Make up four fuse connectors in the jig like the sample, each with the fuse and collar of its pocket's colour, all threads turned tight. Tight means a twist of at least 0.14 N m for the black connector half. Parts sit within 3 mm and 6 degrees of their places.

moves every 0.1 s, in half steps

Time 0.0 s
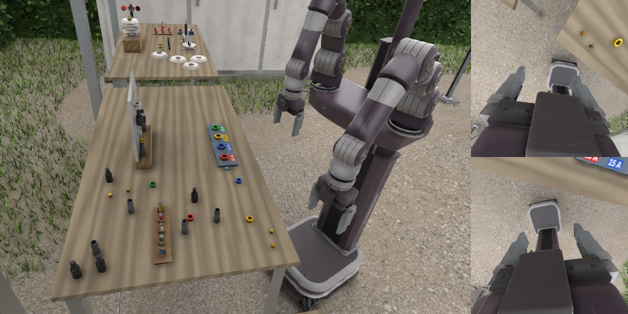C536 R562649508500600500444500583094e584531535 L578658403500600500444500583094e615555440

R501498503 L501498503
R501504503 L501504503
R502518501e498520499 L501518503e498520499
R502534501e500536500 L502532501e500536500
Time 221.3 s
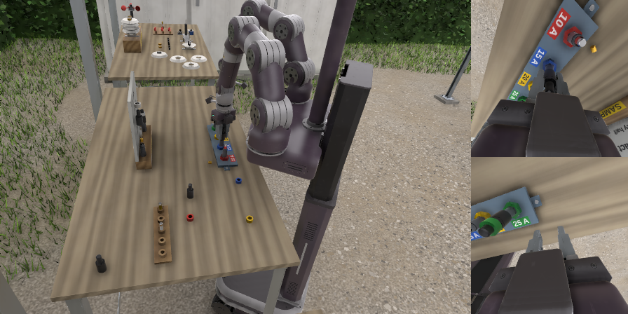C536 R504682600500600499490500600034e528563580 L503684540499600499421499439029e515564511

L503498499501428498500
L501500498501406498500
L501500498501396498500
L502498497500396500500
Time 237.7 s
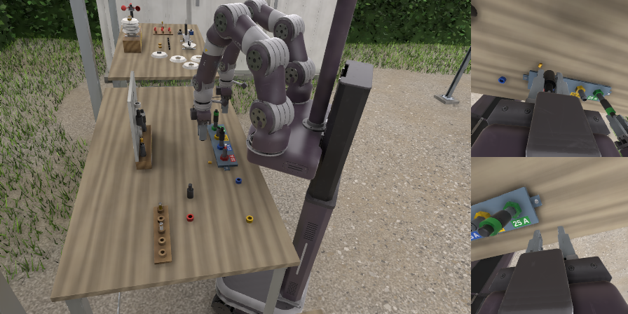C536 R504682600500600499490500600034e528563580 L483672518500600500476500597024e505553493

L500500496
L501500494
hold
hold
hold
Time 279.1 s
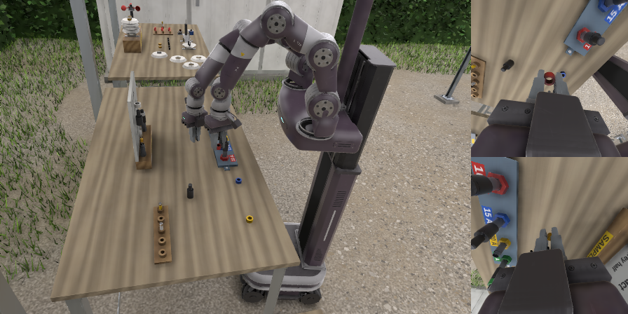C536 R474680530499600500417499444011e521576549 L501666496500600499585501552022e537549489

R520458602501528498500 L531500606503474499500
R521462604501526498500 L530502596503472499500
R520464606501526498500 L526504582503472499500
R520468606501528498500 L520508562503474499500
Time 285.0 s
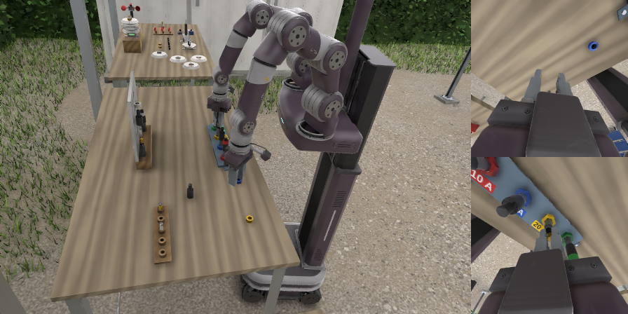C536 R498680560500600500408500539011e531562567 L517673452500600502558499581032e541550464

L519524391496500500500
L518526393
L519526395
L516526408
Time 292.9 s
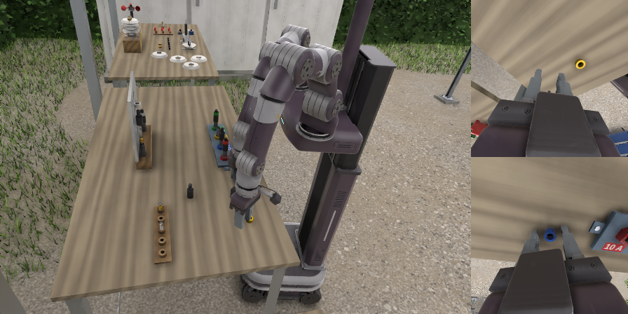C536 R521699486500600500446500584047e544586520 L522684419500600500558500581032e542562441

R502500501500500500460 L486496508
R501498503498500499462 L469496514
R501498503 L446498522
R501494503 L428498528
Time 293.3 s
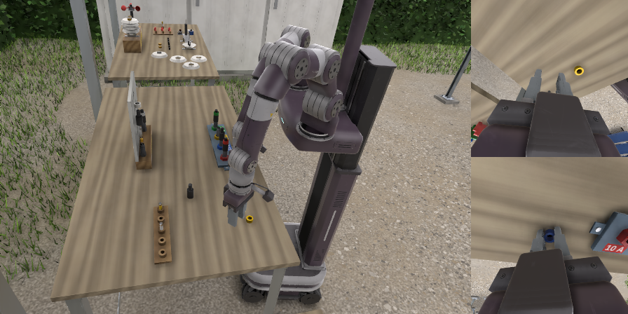C536 R521700486500600500446500584022e543586520 L515683422500600500558500581032e538563443

R502480501 L417496533
R501460503 L408496535
R498436511 L406496536
R495420525 L406494536
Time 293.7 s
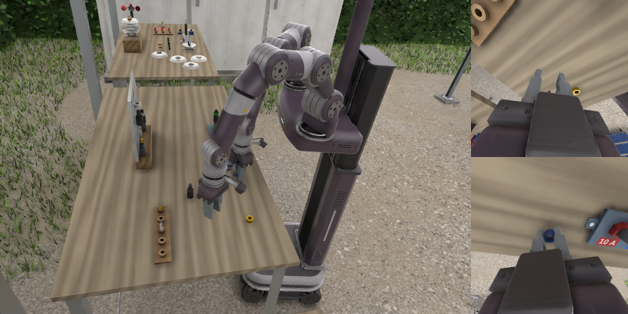C536 R520692487500600499446501584022e544579522 L496683428501600500558500581032e528567449

R486416548 L405494537
R478422570 L405496537
R472432588 L403498536
R469442598 L406498536
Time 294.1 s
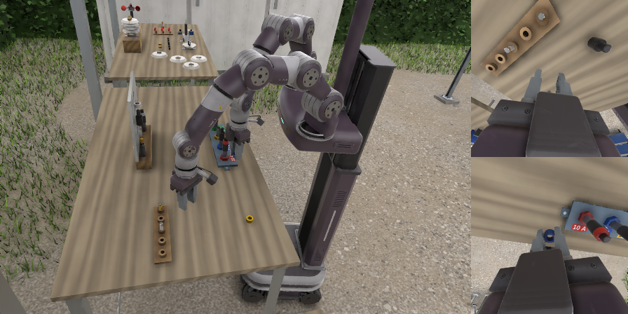C536 R516675500500600499446501584022e544564534 L475683436501600500558500581032e519574455

R468448599 L414500533
R468452599 L426502529
R467454601 L444504521
R469460602 L461506515
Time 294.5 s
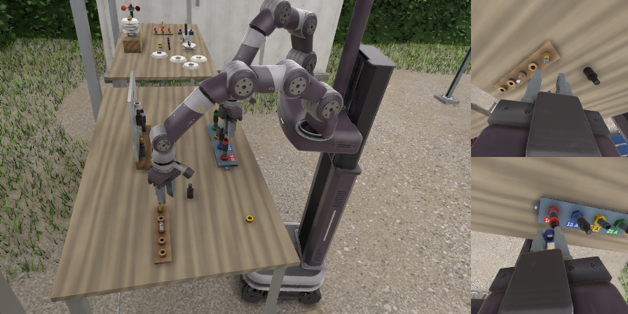C536 R508665521500600499446501584022e544554548 L459684442501600500558500581032e511584459

R470476596 L479506509
R474496584 L491506504
R482516559
R491528532 L499500502
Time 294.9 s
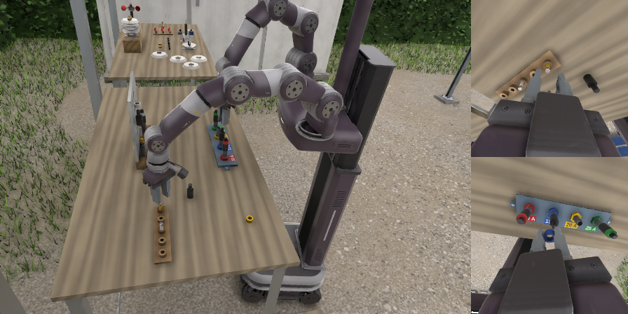C536 R502664538501600499446501584022e541552557 L455685443500600500558500581032e510588460

R496524514
R501514505
R503506502
R503502502
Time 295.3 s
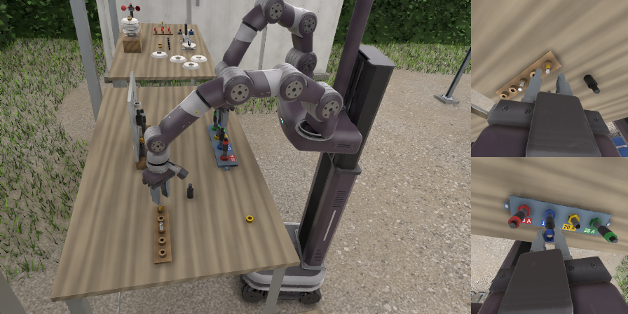C536 R502668539500600500446500584022e539554557 L455686443500600500558500581032e510588460

hold
hold
hold
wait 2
R502506504 L498512499
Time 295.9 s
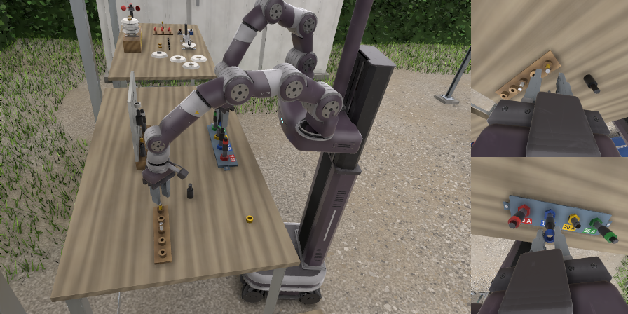C536 R502668539500600500446500584022e539554557 L455686443500600500558500581032e510588460

R503512506 L494526499
R502518504 L496536500
R503520502 L500534500
R503522502 L502522501
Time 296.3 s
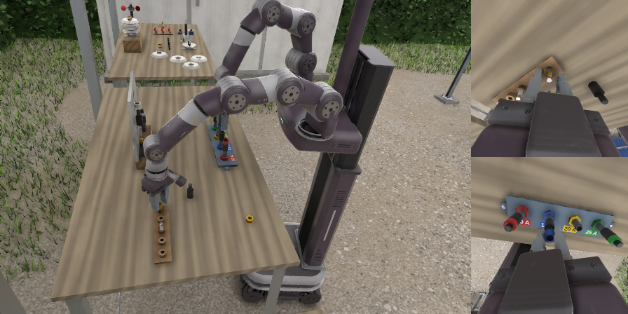C536 R502672540501600500446500584022e537557556 L454693442500600500558500581032e508595459

R502522501 L503506502500500500468
R502522504
R502520504
hold
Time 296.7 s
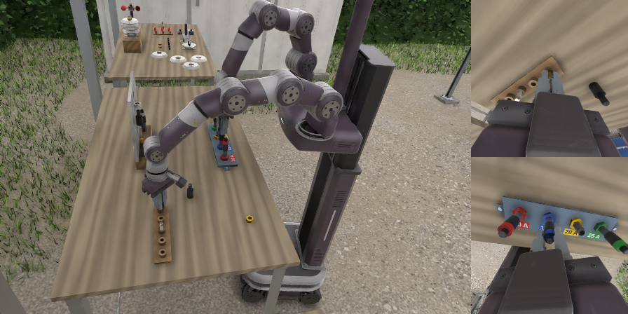C536 R502677540500600500446500584022e535560555 L454694442500600500558500581009e508596459

R502502501
L502498501
hold
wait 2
R502502501500500500518
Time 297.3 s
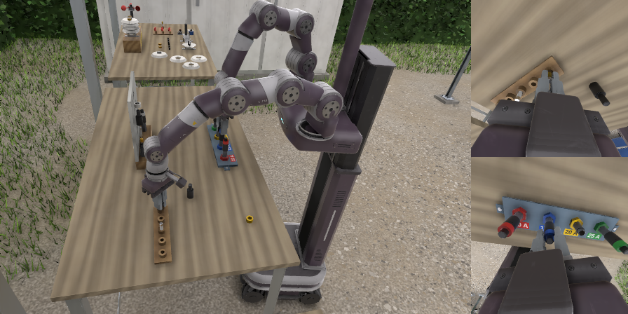C536 R502677540500600500446500584022e535560555 L454694442500600500558500581009e508596459

hold
R502500501499498502500
R502494501
R503478502
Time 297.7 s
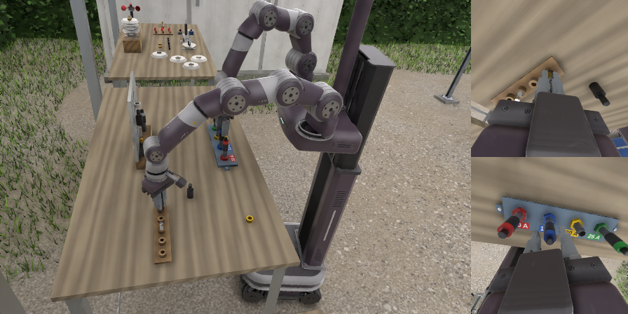C536 R502677540500600500446500584040e535560555 L454694442500600500558500581009e508596459

R503460502
R502440504
R504426514
R512432544
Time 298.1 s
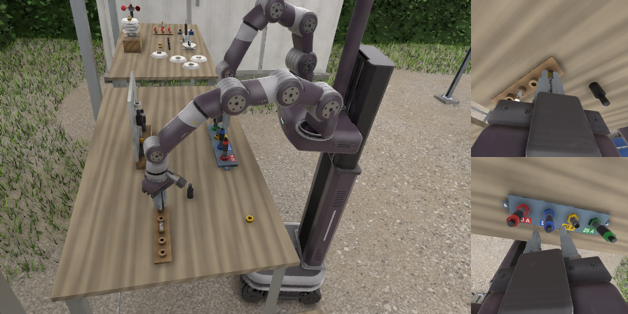C536 R502665541499600500446500584040e541552558 L454694442500600500558500581009e508596459

R522450575
R527478594
R529500602
R530512605
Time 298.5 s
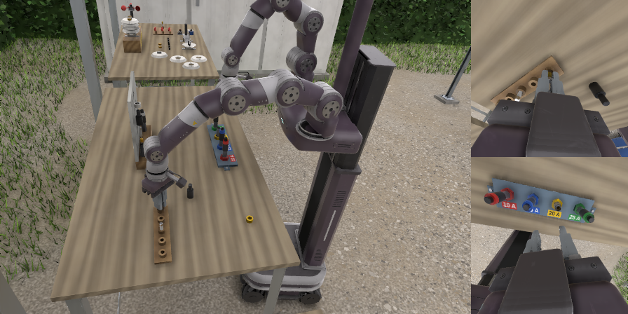C536 R507659559499600499446500584040e547546569 L454694442500600500558500581009e508596459

R530516605
R531518603
R532520604
R531520606
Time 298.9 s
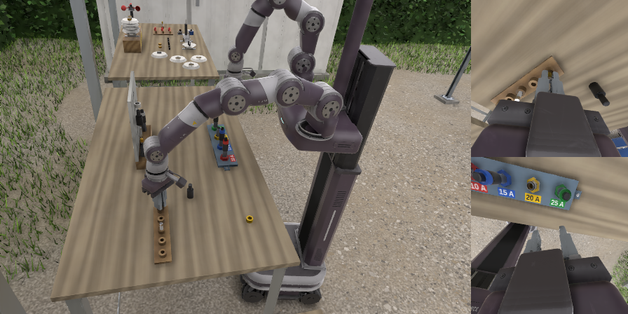C536 R513663580499600499446500584040e548546579 L454694442500600500558500581009e508596459

R530520605
R531520603
R530522600
R527522589
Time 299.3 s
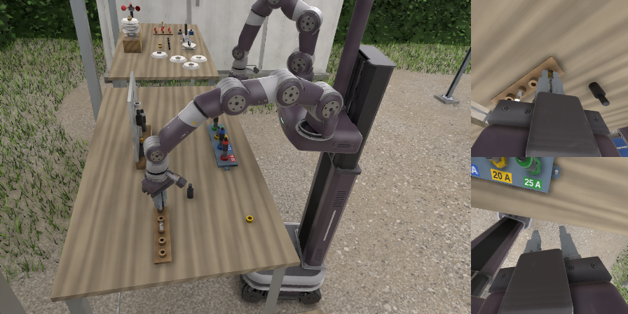C536 R518668602499600499445500584040e548548591 L454694442500600500558500581009e508596459

R522522575
R517520551501500498500
R512518532
R507512516
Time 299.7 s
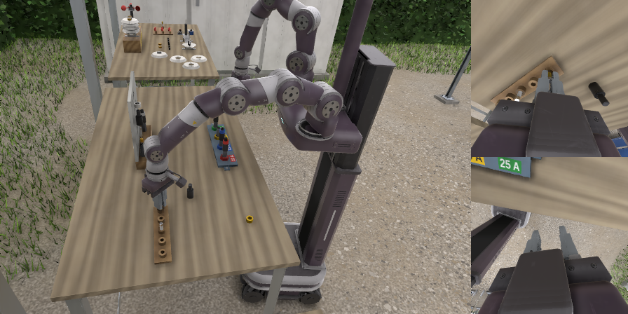C536 R522672614500600499446501584040e547552599 L454694442500600500558500581009e508596459

R503506506
hold
hold
hold
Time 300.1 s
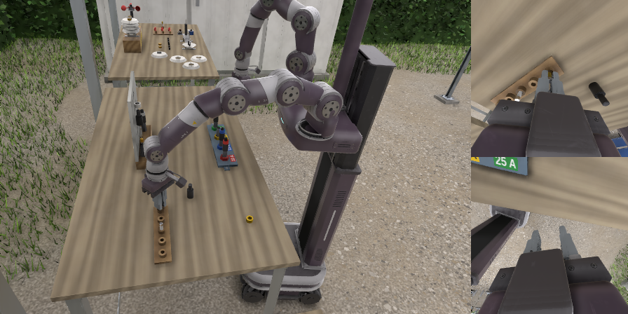C536 R522673615500600500445500584040e547553599 L454694442500600500558500581009e508596459

hold
hold
R503498499
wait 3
L502480501
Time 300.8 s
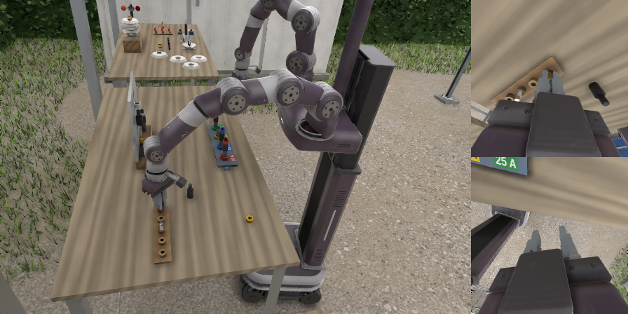C536 R522673614500600500446500584040e547553599 L454694442500600500558500581009e508596459

L504458505
L511440520
L518436541
L527444569
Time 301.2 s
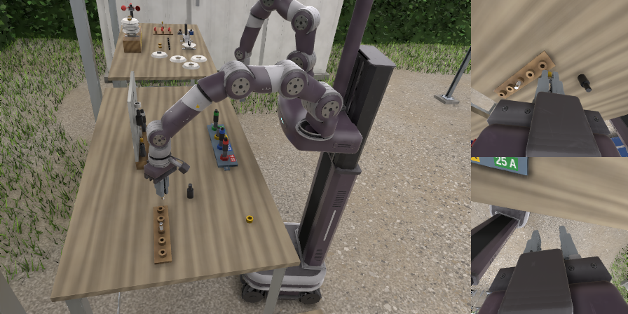C536 R522673614500600500446500584040e547553599 L456681448499600500558501581009e510584462

L536460590
L540476602
L541488605
L543492606
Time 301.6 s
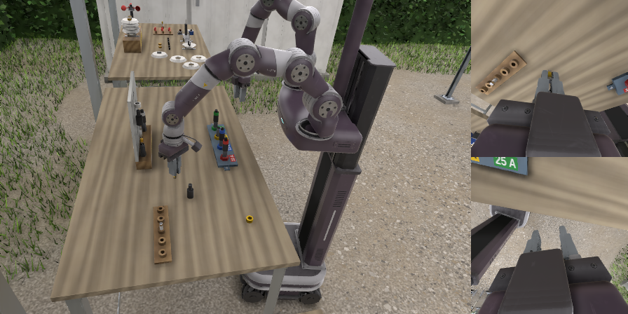C536 R522673615500600500446500584040e547553599 L464677470500600499558501581009e514572474

L543494606
L543494606
L544494604503500499500
L541494605
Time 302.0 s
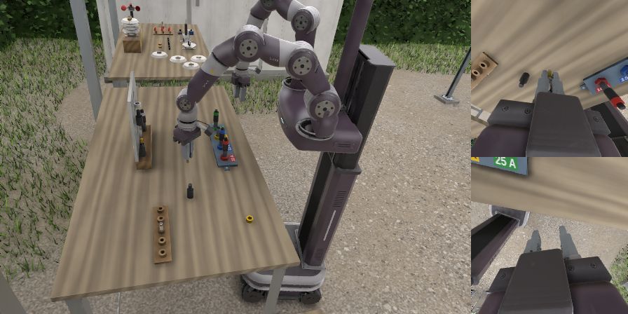C536 R522673615500600500446500584040e547553599 L473676492500600499558501581009e518566486

L541494605
L543494606
L543494606
L544494604
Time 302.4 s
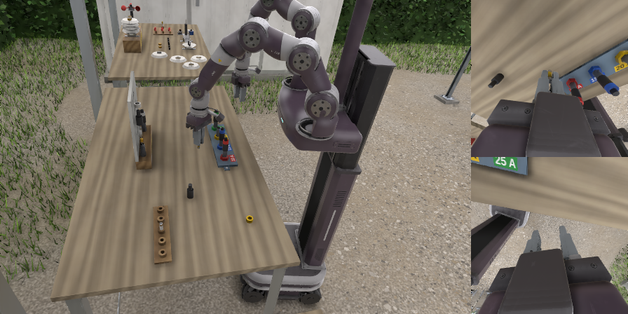C536 R522673615500600500446500584040e547553599 L482675514500600499558501581009e523563499

L544494604
L541494605
L541494605
L543494606
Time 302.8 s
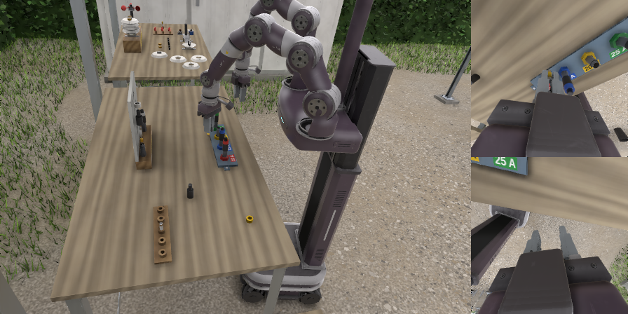C536 R522673615500600500446500584040e547553599 L490673536500600499558501581009e529563512

L542496603
L538500594
L534502582
L527506562
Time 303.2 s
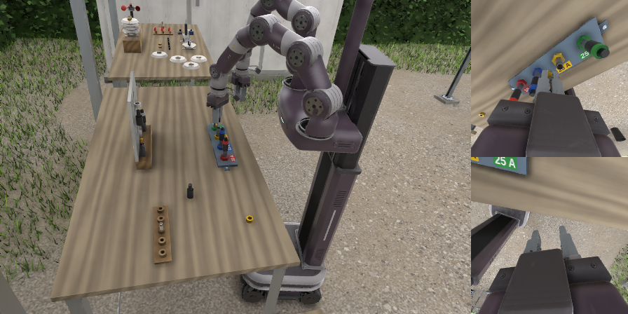C536 R522673615500600500446500584040e547553599 L498674555500600499558501581009e533565523

L520510542
L512510523
L506508510
hold
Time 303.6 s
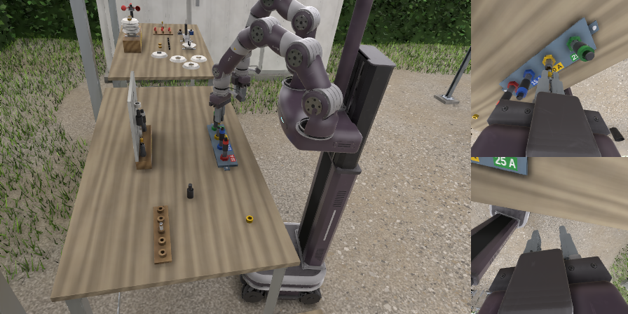C536 R522673615500600500446500584040e547553599 L499676560500600500558500581009e534567527

L503502499
hold
hold
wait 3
L503498495
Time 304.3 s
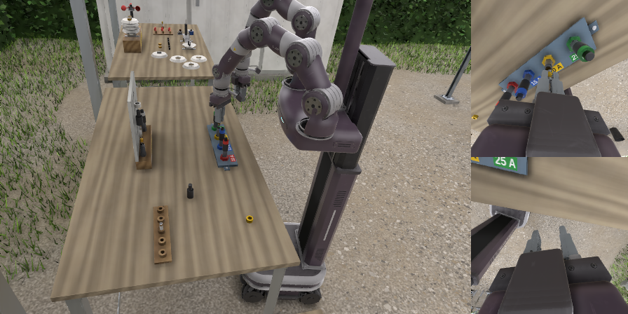C536 R522673615500600500446500584040e547553599 L499676560500600500558500581009e534568527

hold
hold
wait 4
L499506497
L499514497
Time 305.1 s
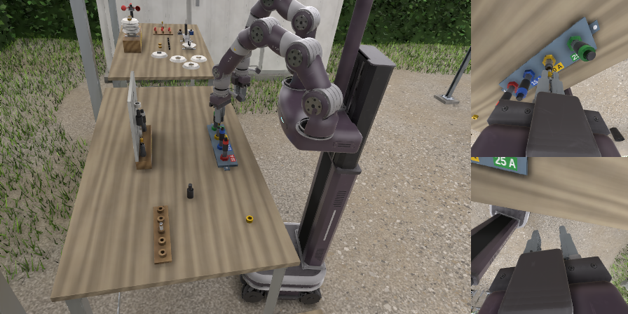C536 R522673615500600500446500584040e547553599 L499677560500600500558500581009e534568527

L499516497
Re510506494 L501516498e495506504
L502518497
L504518498
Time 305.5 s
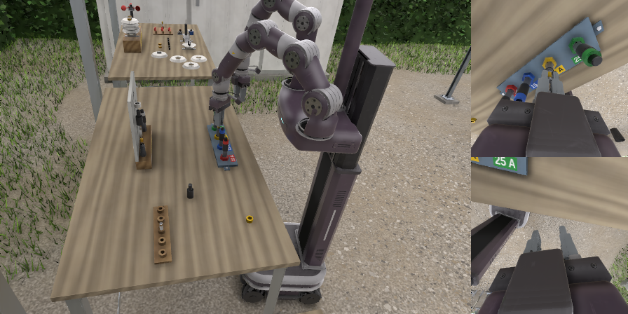C536 R522673615500600500446500584040e548553598 L499681559500600500558500581009e533571528

L501518498
L501516498
L501510498
hold
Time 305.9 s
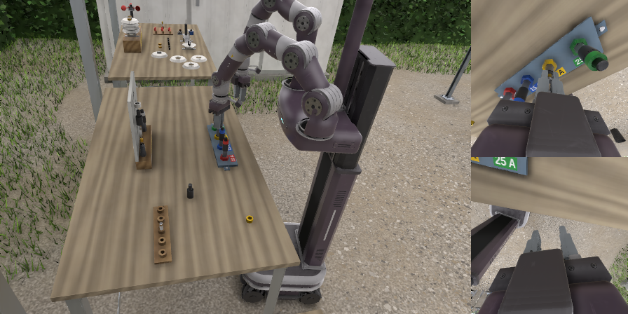C536 R522673615500600500446500584040e548553598 L499684559500600500558500581009e532573529

hold
hold
L504504498500500500516
hold
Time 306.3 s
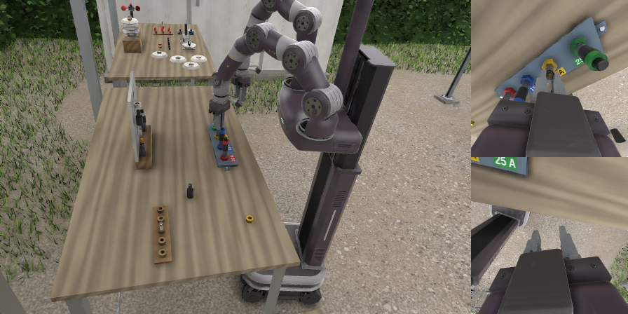C536 R522673615500600500446500584040e548553598 L499684559500600500558500581024e532573529

hold
hold
L501486498502494501522
L501470498502482501500
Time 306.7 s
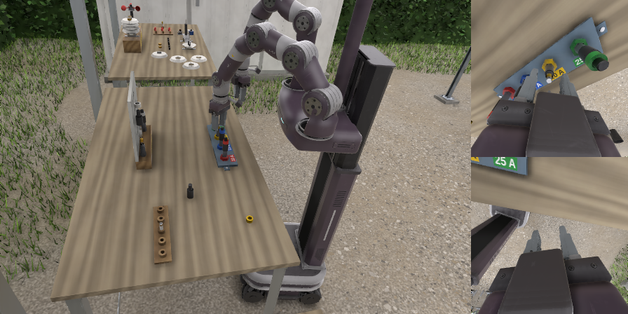C536 R522673615500600500446500584040e548553598 L499683559500600500556500583047e532572529

L500452488500474500500
L497436473500472500500
L490440446500470500500
L482458416500470500500
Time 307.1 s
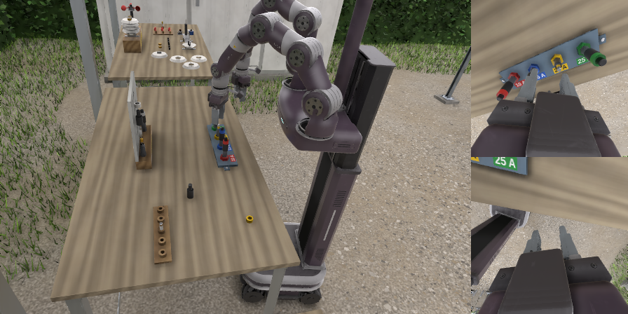C536 R522673615500600500446500584040e548553598 L497671552499600501536500593047e534563523

L478478397498472499500
L477494392498472499500
L478504390498470499500
L478506390500470500500
